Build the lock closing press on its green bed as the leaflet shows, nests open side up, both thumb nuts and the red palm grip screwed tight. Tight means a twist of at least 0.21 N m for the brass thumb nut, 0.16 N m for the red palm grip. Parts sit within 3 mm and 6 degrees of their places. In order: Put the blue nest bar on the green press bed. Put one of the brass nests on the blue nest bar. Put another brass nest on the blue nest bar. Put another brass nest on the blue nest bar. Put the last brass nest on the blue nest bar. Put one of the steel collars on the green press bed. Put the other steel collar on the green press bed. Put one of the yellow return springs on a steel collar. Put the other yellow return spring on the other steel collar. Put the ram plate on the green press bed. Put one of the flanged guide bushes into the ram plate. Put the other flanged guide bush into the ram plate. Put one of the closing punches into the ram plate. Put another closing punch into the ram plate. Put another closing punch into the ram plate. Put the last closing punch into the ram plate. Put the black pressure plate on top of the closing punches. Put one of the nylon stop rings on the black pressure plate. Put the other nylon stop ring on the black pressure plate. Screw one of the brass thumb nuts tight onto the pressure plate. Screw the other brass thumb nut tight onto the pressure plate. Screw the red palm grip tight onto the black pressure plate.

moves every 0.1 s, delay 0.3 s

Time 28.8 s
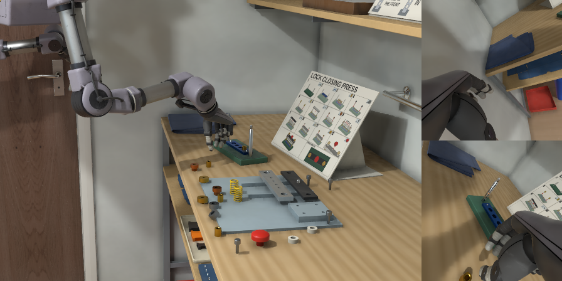C516 R503637700502600504555495583025t515527625i522567625m505567625r489540566l473538560e419588642 L379610808500600500418500442096t515512623i526395624m505394625r484394622l460398603e284568762

hold
hold
R500504500
R500508500499501500500
R500511500
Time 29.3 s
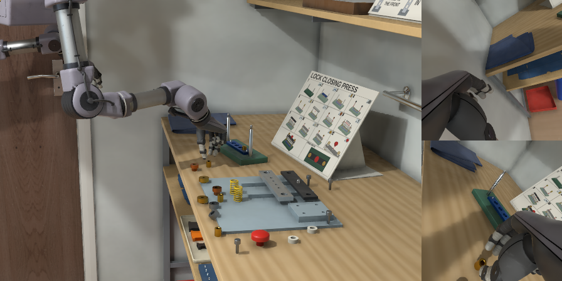C516 R499641698503600504557495582025t515527625i522567625m505567625r489540566l473538560e414589639 L379610808500600500418500442096t515512623i526395624m505394625r484394622l460398603e284568762

R500511500t500503500i500499500m500498500
R500509500t500506500i500496500m500495500
R500507500
Rt500506500i500496500m500495500
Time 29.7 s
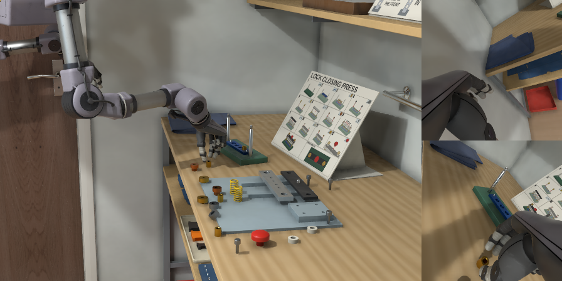C516 R499644698502600503558496581025t515527625i522567625m505567625r489540566l473538560e414589640 L379610808500600500418500442096t515512623i526395624m505394625r484394622l460398603e284568762

Rt500506500i500496500m500495500
Rt500506500i500496500m500495500
Rt500506500i500495500m500495500
Rt500503499i500499500m500499500
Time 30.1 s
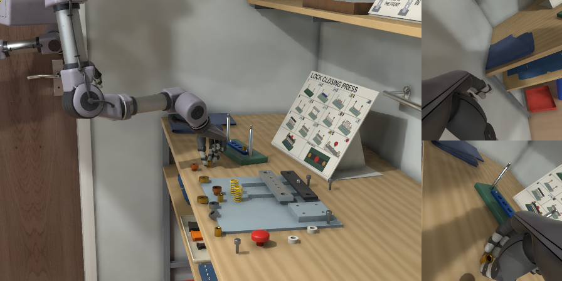C516 R499647697503600503558496581015t515533625i522563625m505562625r489540566l473538560e414589640 L379610808500600500418500442096t515512623i526395624m505394625r484394622l460398603e284568762

Rt501507497i500498499m500498498r500500499l500500499
Rt502512495i500496498m500496497r500500497l500500497
Rt502513495i500494498m500494497
R501499502r500500497
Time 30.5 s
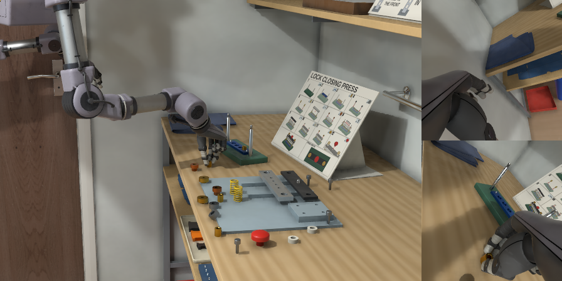C516 R499647698503600503558496581009t515535626i522560626m505558626r489540566l473538560e414589640 L379610808500600500418500442096t515512623i526395624m505394625r484394622l460398603e284568762

R506492508t501510497r500500497l500500498
R512485515i499493498l500500498
R521480526t500510497r500500497l500500498
R528480534m500495498r500500497l500500498
